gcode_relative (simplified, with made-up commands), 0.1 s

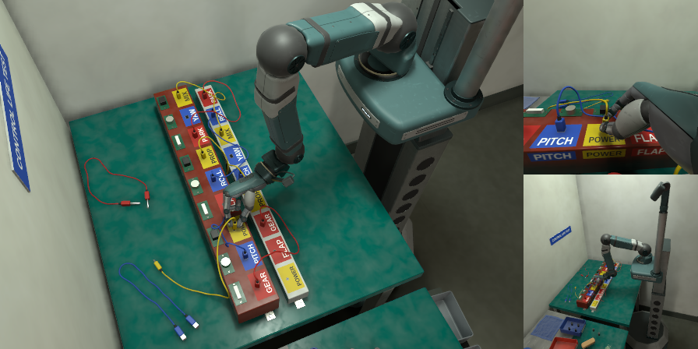R 523 149 98, 41 56 -72, 90 -39 21, 0, tips 14 35 124, 17 56 125, 7 45 63. Base. Camera 689 729 1226, -21 -51 -83, -92 38 0

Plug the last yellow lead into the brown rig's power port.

G91 G1 X0.9 Y1.2 Z-0.7 A0.0 B0.0 C0.0 S0.0
